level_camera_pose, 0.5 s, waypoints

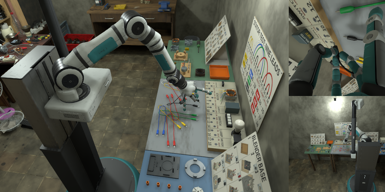R 263 918 1010, 59 80 10, -12 -3 99, 7, tips 0 -9 143, 98 -32 142, 9 8 145, -9 9 145, -90 -29 144. Base. Camera 1017, -5 66 75, 100 7 0
R566729502559580510488497599007t500500500i500500500m500500500r500500500l500500500 B500500500

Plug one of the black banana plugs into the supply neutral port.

R572727504550585519533462586000t500517487i503499498m486485486r514485487
